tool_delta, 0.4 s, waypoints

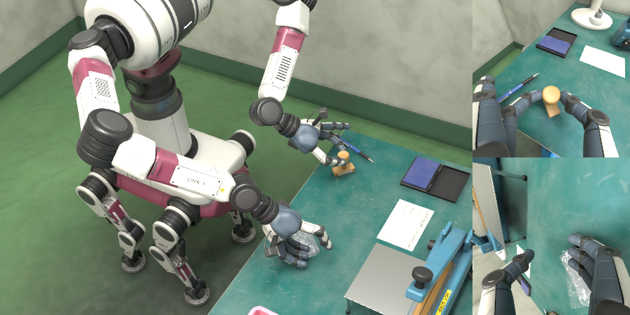R 36 1224 946, 63 77 -14, -75 64 17, 55, tips 0 -37 145, 23 35 147, 0 35 147, -23 35 147. L 130 1204 1231, 78 61 -13, -16 0 -99, 24, tips 0 21 145, 23 -91 138, 0 -20 146, -23 -91 139. Camera 1268, -8 69 72, 99 12 0

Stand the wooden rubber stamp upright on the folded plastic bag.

R500500500500500500499t500500500i500500500m500500500r500500500 L514502488498500501485t500491497i500505504m500513496r500505503
